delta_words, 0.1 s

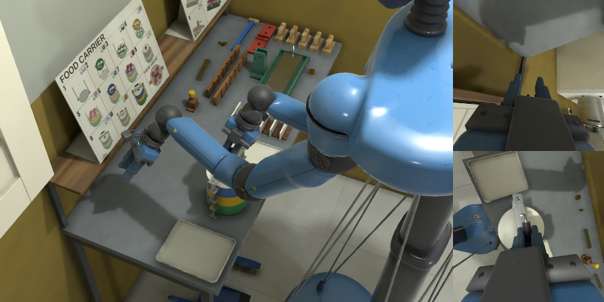R 3 1277 1129, -41 90 -14, -79 -27 55, 16. L -294 1288 1081, -60 77 -21, 33 0 -94, 33. Base. Camera 2315, 0 74 67, 100 0 0

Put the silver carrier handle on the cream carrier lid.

R down 11 tipaway 0 open 14 L right 0 B500500500
